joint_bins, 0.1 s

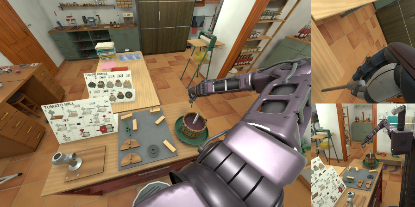R joints -8 104 -30 106 36 -35 63, 392 -524 1125, -7 -34 -94, 98 -22 0, 7, tips 13 28 104, 20 46 106, 5 48 105, -9 36 48, -19 35 43. Torso joints 893. Base. Camera 118 -47 1613, 56 -37 -74, -55 -83 0

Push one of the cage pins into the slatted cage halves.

145 137 99 131 114 139 145 0 128 128 128 128 128 128 128 128 128 128 128 128 128 128 128 128 128 128 128
